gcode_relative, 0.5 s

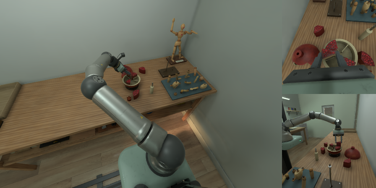R 701 5 136, 11 -60 -79, -98 -19 0, 45. Camera 3 126 736, 57 -20 -79, -33 -94 0

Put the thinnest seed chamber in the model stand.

G91 G1 X-0.2 Y-0.1 Z-25.0 A0.0 B0.0 C0.0 S34.5
